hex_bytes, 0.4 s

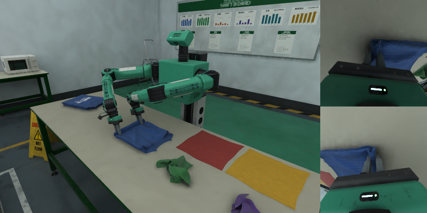R -281 640 1102, 26 94 -22, -71 34 62, 13. L -147 641 1259, 26 94 -22, 71 -34 -62, 14. Base. Camera 1459, 0 37 93, 100 0 0

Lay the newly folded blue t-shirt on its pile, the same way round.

8007DE80080A7FC804E907FF8197FE7F9800802E8A800800800
